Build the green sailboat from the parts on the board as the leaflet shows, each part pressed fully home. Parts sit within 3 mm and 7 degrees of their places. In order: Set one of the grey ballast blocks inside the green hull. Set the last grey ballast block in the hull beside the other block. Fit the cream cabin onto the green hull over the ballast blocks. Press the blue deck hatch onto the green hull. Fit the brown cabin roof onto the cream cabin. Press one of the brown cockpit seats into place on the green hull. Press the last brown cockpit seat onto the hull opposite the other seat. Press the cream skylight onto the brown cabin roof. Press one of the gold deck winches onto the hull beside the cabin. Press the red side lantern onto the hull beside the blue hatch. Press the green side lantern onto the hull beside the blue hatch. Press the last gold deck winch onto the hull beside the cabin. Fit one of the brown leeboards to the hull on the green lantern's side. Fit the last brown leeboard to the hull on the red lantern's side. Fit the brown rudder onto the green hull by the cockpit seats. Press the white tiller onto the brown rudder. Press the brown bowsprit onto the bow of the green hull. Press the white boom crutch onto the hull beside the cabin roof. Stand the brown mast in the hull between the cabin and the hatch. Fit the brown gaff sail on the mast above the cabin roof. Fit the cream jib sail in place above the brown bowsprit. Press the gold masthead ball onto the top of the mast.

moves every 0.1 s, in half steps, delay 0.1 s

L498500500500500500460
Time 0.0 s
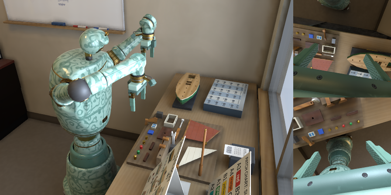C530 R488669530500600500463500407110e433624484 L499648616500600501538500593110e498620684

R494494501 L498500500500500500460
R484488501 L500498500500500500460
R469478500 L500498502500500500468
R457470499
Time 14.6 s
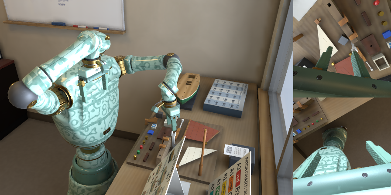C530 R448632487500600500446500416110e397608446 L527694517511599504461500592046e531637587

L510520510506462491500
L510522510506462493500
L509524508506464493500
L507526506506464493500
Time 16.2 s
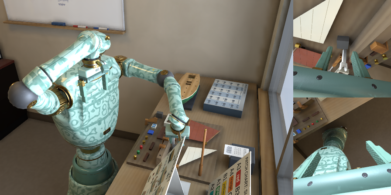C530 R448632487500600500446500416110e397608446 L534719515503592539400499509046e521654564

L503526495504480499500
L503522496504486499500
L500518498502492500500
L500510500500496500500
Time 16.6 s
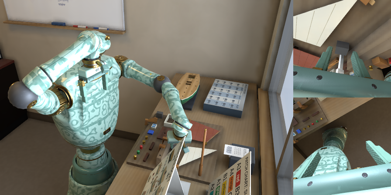C530 R448632487500600500446500416110e397608446 L535724514498591542400499498046e517658560

hold
hold
hold
L497508505502500500500
L496518511502500498500
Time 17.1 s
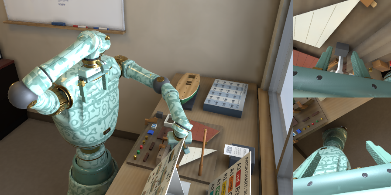C530 R448632487500600500446500416110e397608446 L535725514498591542400499497046e517659560

L497526514
L500526512
L498520510
L498512508
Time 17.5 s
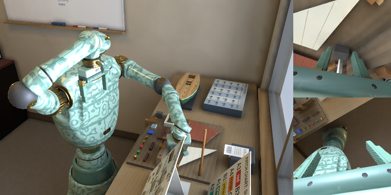C530 R448632487500600500446500416110e397608446 L534730517499590543400500497046e518661562

hold
hold
hold
L500500500500500500460
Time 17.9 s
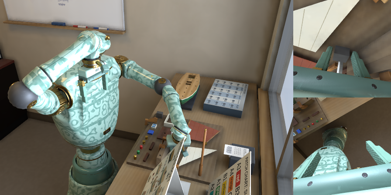C530 R448632487500600500446500416110e397608446 L534731518499590543400500497046e519662563

L500500500500500500460
L498500502500500500460
L498498502500500500490
L500498500500500500490
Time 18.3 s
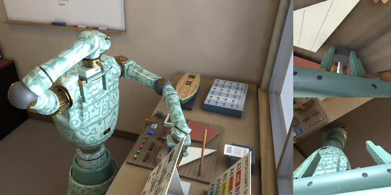C530 R448632487500600500446500416110e397608446 L534731518499590543400500497035e519662563

L500498500500500500490
hold
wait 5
L498498502
hold
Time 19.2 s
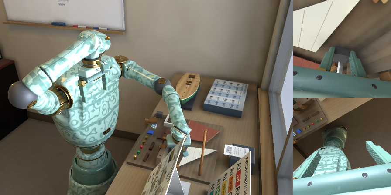C530 R448632487500600500446500416110e397608446 L534731518499590543400500497035e518662563

hold
hold
L500490502
L500478502
L500462502
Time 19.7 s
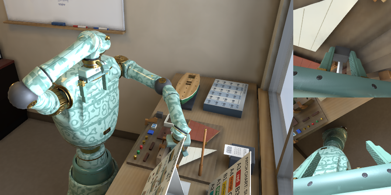C530 R448632487500600500446500416110e397608446 L534730518499590543400500497035e519661563

L500450502
L501434506498500500500
L504422511494502501500
L508414522487504502500e535450558
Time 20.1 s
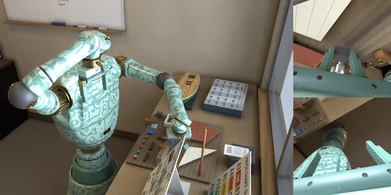C530 R448632487500600500446501416110e397608446 L534719518499591542400500497035e521655565

L514410533480508500500
L519420547474510499500
L521434555471512500500
L524450560469512502500
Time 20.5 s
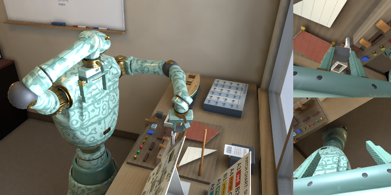C530 R448632487500600500446501416110e397608446 L538701527502597524400501505035e532643588

L525464558467512503500
L523476558467512503500
L523482558469514504500
L523486558468514506500
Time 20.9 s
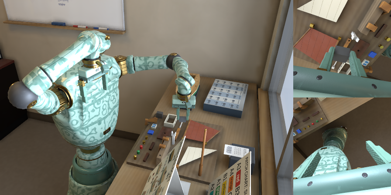C530 R448632487500600500446501416110e397608446 L543695538501600502401501512035e536645606

L521492555468512506500
L518496551473510505500
L516498544476510505500
L515500538478508506500
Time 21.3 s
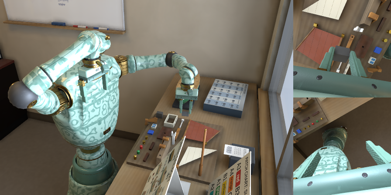C530 R448632488500600500446501416110e397608446 L548694550495598479402500522035e534651632

L512502533481508504500
L509502526485506503500
L506500520489504502500
L504498511
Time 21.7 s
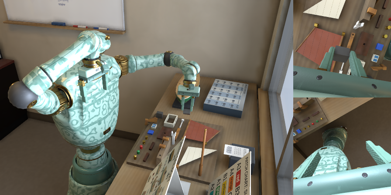C530 R448632488500600500446500416110e397608446 L551695555492594468403500526035e531654641

hold
hold
hold
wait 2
B499506505
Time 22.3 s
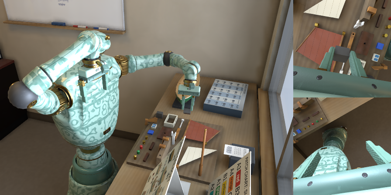C530 R448632487500600500446500416110e397608446 L551695556491594467403500526035e530654642

B498516514
B496527525
B494537533
B493544539
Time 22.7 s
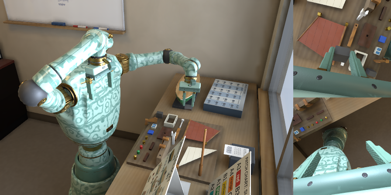C530 R457632499500600501452501412110e409608455 L555695574494594467402500520035e530654658

B492547542
B492548543
L498498502 B493545541
B494540536
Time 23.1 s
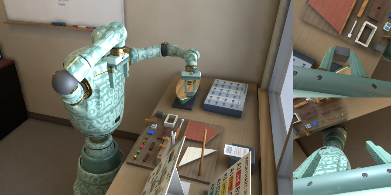C530 R471632521500600500461500408110e425608469 L561695605497594466400500509035e527654683

B495532529
B497521519
B499510509
hold
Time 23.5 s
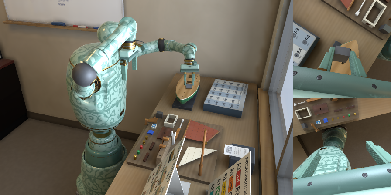C530 R479632538500600500468500405110e440607484 L563695629500594466400500502035e522654706

hold
hold
hold
L500498510496502499500
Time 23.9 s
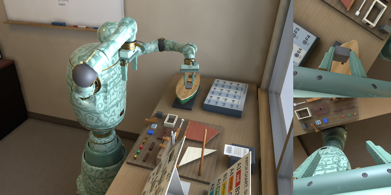C530 R479632536500600500468500405110e440608484 L563695628500594466400500502035e522654706

L501498515492504500500
L501500525485504501500
L501500533484506501500
L504502542479508502500
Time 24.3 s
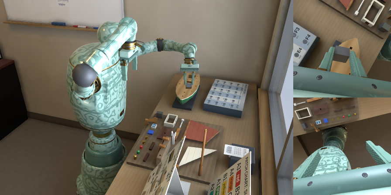C530 R479632536500600500468501405110e440608484 L563695631498591460400500504035e520655709

L505502548475510501500
L505502554471510502500
L504502560469512504500
L503504564467514503500
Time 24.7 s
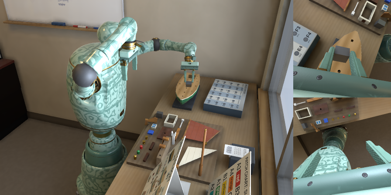C530 R479632536500600500468501405110e440608484 L565696643492580441401500513035e510658719

L506506562467512503500
L506506562468512506500
L504506562470512508500
L503508558472512507500
